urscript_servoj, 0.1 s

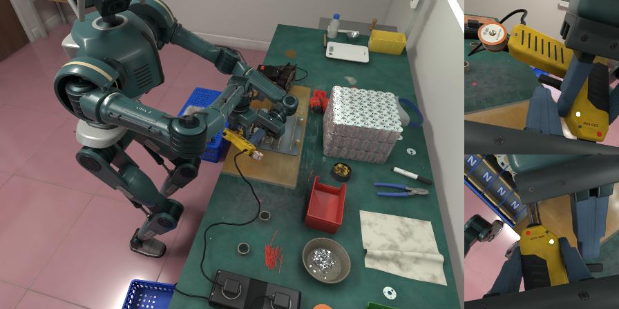R joints 88 19 -98 99 85 -80 24, 429 -17 97, 3 3 -100, 83 -56 1, 46. L joints 62 8 -70 40 135 -90 -102, 474 -50 97, -54 -80 -25, -83 56 0, 0. Torso joints 339. Base. Camera 550 -822 868, -12 67 -73, 98 19 1
servoj([1.5403, 0.3331, -1.7089, 1.7194, 1.4917, -1.3923, 0.4157]) # right
rq_move(149) # right
servoj([1.0806, 0.1336, -1.2298, 0.7037, 2.3642, -1.5693, -1.7849]) # left
rq_move(255) # left
set_torso([0.339])
set_base([0.000, 0.000, 0.0000])

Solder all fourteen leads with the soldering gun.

servoj([1.5437, 0.3289, -1.7102, 1.7184, 1.4919, -1.3988, 0.4186]) # right
rq_move(170) # right
servoj([1.0803, 0.1343, -1.2298, 0.7051, 2.3643, -1.5688, -1.7848]) # left
rq_move(246) # left
